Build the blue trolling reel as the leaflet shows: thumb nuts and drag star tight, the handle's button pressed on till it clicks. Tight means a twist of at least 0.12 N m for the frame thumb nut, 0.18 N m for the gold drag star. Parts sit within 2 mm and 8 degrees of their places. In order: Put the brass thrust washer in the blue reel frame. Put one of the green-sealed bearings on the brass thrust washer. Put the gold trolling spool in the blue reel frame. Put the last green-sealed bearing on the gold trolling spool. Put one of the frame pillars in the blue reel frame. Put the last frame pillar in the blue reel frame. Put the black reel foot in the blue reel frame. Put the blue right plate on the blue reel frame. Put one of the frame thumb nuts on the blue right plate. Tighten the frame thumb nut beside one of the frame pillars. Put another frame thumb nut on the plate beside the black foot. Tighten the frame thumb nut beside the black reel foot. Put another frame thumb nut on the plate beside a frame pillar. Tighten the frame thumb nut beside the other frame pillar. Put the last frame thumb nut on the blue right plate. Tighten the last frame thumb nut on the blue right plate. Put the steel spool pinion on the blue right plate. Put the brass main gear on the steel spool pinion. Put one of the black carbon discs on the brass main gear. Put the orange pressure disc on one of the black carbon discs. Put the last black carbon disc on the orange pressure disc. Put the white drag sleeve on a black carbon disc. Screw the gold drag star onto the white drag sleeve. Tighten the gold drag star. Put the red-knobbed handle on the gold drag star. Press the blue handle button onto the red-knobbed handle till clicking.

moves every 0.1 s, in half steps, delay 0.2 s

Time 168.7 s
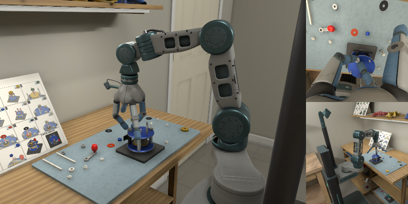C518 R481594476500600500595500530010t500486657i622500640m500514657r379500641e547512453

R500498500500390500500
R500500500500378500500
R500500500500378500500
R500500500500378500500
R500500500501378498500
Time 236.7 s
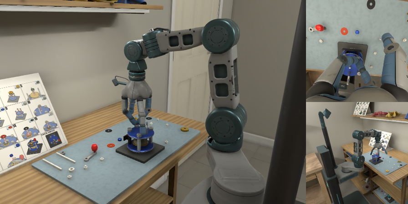C518 R487593484500600500598500522000t500492658i598500655m500508658r402500656e549511453

Rt500494500i518500488m500506500
Rt500494501i514500489m500508501r486500490
Rt500497501r489500491
hold
R499498502500472500500m500500501
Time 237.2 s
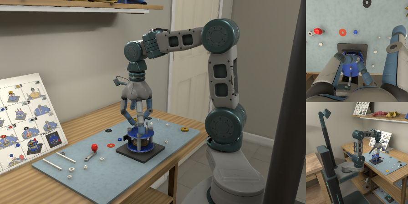C518 R487593484500600500598500520009t500486657i621500641m500514657r381500643e549511453

R500498500500426500500m500499500r499500499
R500498500500390500500m500498500
R500500500500378500500
R500500500500378500500
R500500500500378500500
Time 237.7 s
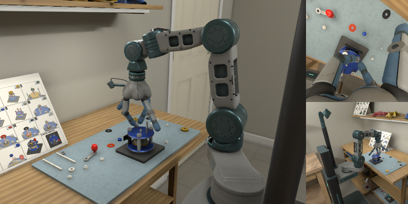C518 R487593484500600500571500570010t500486657i624500639m500515658r376500638e550511453

R500500500500378500500
R500500500500378500500
R500500500500378500500e505506506
R500500500500378500500
R500500500500378500500
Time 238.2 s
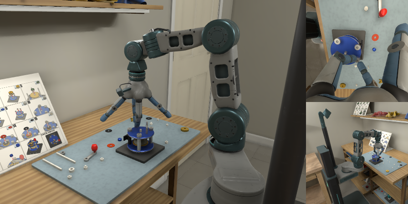C518 R487593484500600500468500595009t500486657i624500639m500514658r376500638e550511453

R498500499502376501500
R500500500502376501500
R502500501501378498500
R500500500501378498500
R498500499500378500500
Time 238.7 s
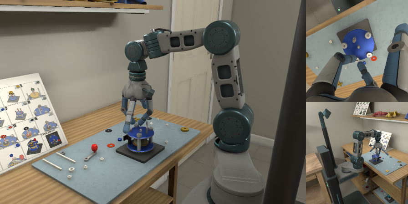C518 R487593485499600500401499512009t500486657i624500639m500514658r376500638e551512454

R500500500500378500500t500505500m500495500
R500502500502378501500
R500502500502408501500t500505500m500495500
Rt500506500m500494500
R500502500501524498500t500504498m500494497
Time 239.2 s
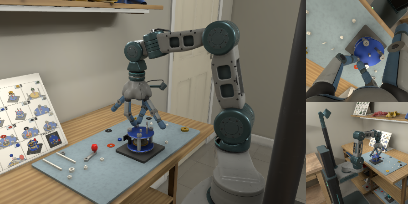C518 R486593485499600500444499417003t500489658i624500639m500511658r376500638e551512455

R500504500501580498500t500509495i497500502m500485492r504500504
R500504500498614499500t500514491i494500505m500477486r507500506
R500504500498624499500t500515491i493500506m500477486e502504504
R500504500500626500500i493500505r507500505
R501504498500626500500i493500505m500478486r507500505
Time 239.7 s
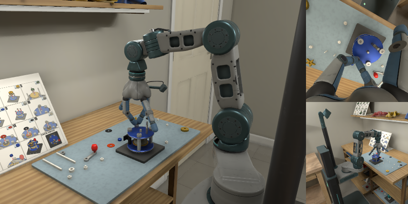C518 R486593485500600500407500463000t500491657i619500642m500508658r381500643e550512455

R500504500498626499500i493500505r507500505
R500504500498624499500i493500505r507500505
R500504500500624500500i493500505r507500505
R500504500500624500500i493500504r507500504
R498504499499626502500i493500504r507500504
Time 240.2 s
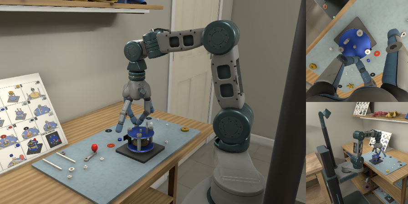C518 R487593485500600500420500560000t500491657i610500649m500508658r390500649e550512454

R498504499499626502500i493500504
R498504499500624500500i493500504r506500503
R498504499500624500500e499502502
R497504500499624502500
R499504502499624502500r503500501
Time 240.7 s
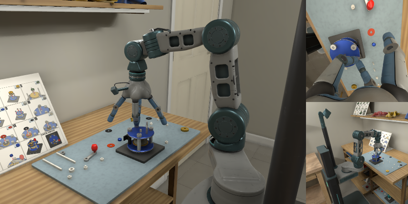C518 R487593484500600501519499598000t500492657i600500655m500508658r399500654e550511453

R497504500499626502500
R497504500500626500500
R499504502500596500500t500514492i502500499m500480487r498500499
R499502502500542500500t500506496i512500493m500490493r489500494
R499502502499506502500t500498499i520500488m500502498r480500488
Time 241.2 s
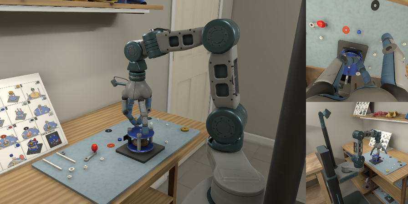C518 R487593484500600500596500528000t500492657i598500656m500508658r403500656e549511453

Rt500494500m500506500r481500488
R499502502502498501500i514500490m500507501r486500490
Ri509500493m500505501r490500492
R500500500500500500500i506500494r493500494
Ri504500496
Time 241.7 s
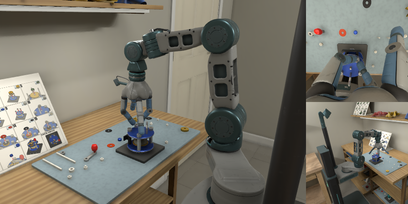C518 R487594485500600500598500520007t500486657i618500643m500513657r382500643e549511453

R500500500
R500500500500492500500
R500498500500450500500i501500499
R500498500500404500500
R501500498500382500500
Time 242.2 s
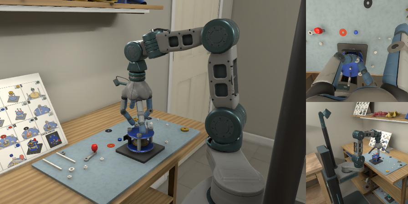C518 R487593485500600500594500534010t500486657i624500639m500514657r376500638e549511453

R500500500500378500500
R500500500500378500500
R500500500502378501500
R498500499502376501500
R500500500501376498500e504506508
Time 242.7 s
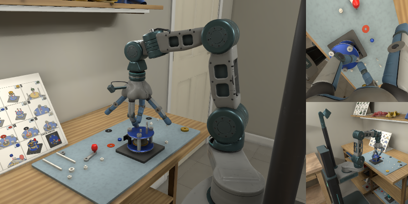C518 R487593485500600500524500597010t500486657i624500638m500514657r376500638e550511453

R500500500501378498500
R503500500500378500500
R498500499500378500500
R500500500500378500500
R500500500500378500500
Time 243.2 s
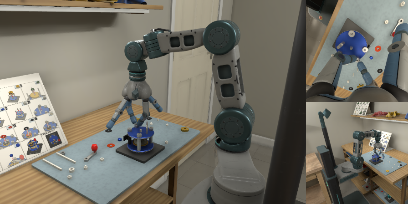C518 R487593484499600500422500563010t500486657i624500638m500514657r376500638e551512454

R500500500501378498500
R498500499501378498500
R498500499500378500500t500505500m500495500
R500500500500378500500
R502502501502386501500t500505500m500495500
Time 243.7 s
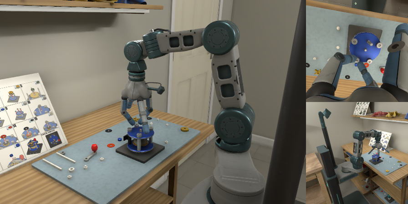C518 R486593484500600500409500458010t500486657i624500638m500514657r376500638e550512455

R500502500502432501500t500505500m500495500
R500502500500492500500t500503499m500496498
R500502500500554500500t500508496i498500502m500488494r503500503
R498504499500600500500t500514492i494500505m500480488r506500505
R500502500500622500500t500515491i493500506m500478486r507500506e499504502
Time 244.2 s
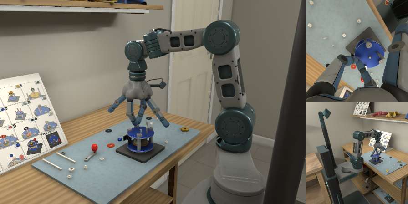C518 R487593485499600500446500416000t500492658i624500638m500509658r376500638e551512455

R500502500498624499500i493500506r507500505
R500504500500624500500i493500505r507500505
R500504500500624500500i493500505r507500505
R500504500499624502500i493500505r507500505
R500504500497624500500i493500505r507500505
